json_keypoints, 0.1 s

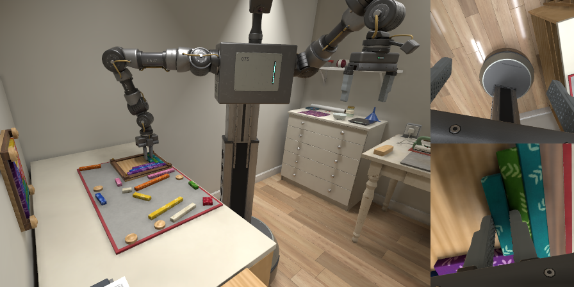R 13 -540 48, 0 0 -100, -52 85 0, 19. L 589 183 469, 0 0 -100, 0 -100 0, 110. Base. Camera 1197 -325 562, -93 12 -35, 12 99 3
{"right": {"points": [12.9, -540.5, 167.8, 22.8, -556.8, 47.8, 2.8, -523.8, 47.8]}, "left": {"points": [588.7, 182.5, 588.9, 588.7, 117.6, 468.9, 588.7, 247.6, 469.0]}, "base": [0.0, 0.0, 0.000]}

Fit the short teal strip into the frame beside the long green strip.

{"right": {"points": [12.9, -540.6, 167.7, 25.7, -561.6, 47.7, 0.0, -519.2, 47.8]}, "left": {"points": [588.6, 182.8, 588.9, 588.6, 117.8, 468.9, 588.7, 247.8, 468.9]}}
